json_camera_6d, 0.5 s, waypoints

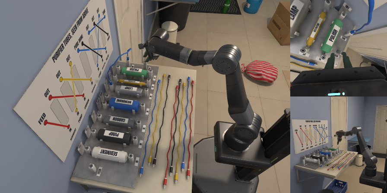R 6 -242 1260, -34 32 88, -33 -92 21, 25. Base. Camera 999, 0 -61 -79
{"arm": {"position": [0.006, -0.242, 1.260], "rotation": [-0.882, 0.221, -0.416, -0.330, -0.920, 0.212], "gripper": 0.025}, "base": [0.000, 0.000, 0.000]}

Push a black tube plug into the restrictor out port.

{"arm": {"position": [0.088, -0.209, 1.271], "rotation": [-0.668, 0.721, -0.185, -0.742, -0.665, 0.090], "gripper": 0.025}, "base": [0.000, 0.000, 0.000]}
